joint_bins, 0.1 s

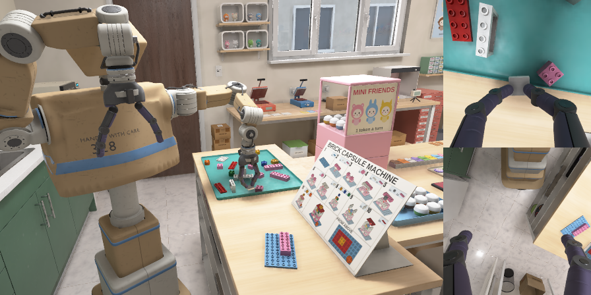R joints 148 -8 -114 72 -84 63 71, 342 -55 419, 0 0 -100, 0 100 0, 126, tips 0 -74 146, 0 74 147. L joints 88 103 -109 129 -73 -13 12, 158 492 60, 0 0 -100, 22 97 0, 13, tips 0 17 147, 0 -13 149. Torso joints 543. Base. Camera 1003 -282 629, -76 57 -33, 61 79 -4

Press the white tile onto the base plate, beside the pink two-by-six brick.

128 128 128 128 128 128 128 255 128 128 128 128 128 128 129 114 132 127 125 130 150 1 128 128 128 128 128 128 128 128 128 128
